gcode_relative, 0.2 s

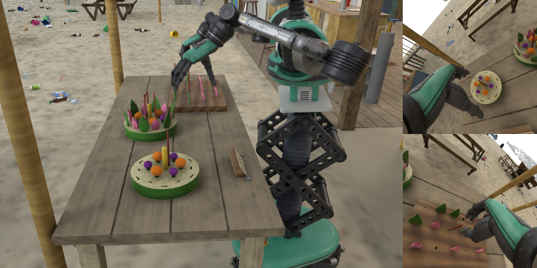R 499 -247 174, 2 0 -100, 100 -3 2, 24, tips 15 27 124, 23 66 125, 6 67 125, -10 40 66, -21 39 59. L 349 400 281, 0 0 -100, -94 -34 0, 96, tips 15 12 123, 21 -106 124, 4 -106 125, -13 -107 122, -28 -104 102. Base. Camera 159 1373 612, 15 -88 -45, -99 -17 0

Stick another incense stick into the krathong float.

T1 G91 G1 X0.8 Y-3.8 Z-16.9
